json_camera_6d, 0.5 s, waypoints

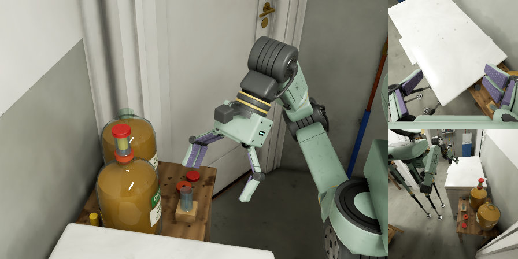R 39 99 735, -41 90 12, -70 -40 59, 120. Base. Camera 945, 0 -82 -57
{"arm": {"position": [0.039, 0.099, 0.735], "rotation": [-0.580, -0.156, -0.800, -0.705, -0.396, 0.589], "gripper": 0.120}, "base": [0.000, 0.000, 0.000]}

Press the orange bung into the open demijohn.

{"arm": {"position": [0.035, 0.101, 0.764], "rotation": [-0.607, -0.173, -0.776, -0.669, -0.416, 0.616], "gripper": 0.080}, "base": [0.000, 0.000, 0.000]}
